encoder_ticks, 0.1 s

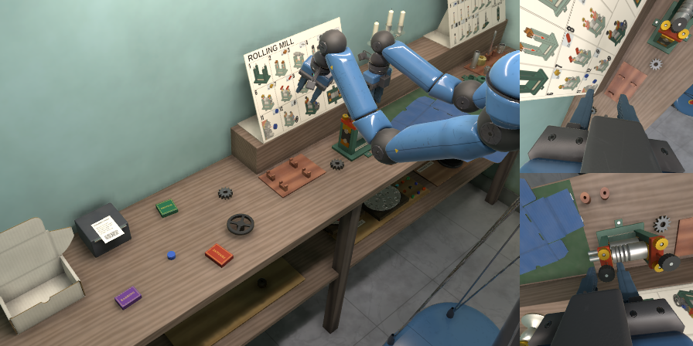R joints -10 44 65 0 -109 -170, 663 -117 181, 0 0 -100, 1 100 0, 37. L joints -4 43 90 0 -111 -69, 696 177 317, 39 -2 -92, -88 -30 -36, 44. Torso joints 757. Base. Camera -271 1177 1224, 57 -48 -67, -64 -77 1
1938,2551,2784,2048,807,115,37,2006,2538,3077,2047,788,1264,44,757,0,0,2048

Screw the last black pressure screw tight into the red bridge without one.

1938,2551,2783,2048,808,116,0,2006,2538,3077,2047,788,1264,44,757,0,0,2048
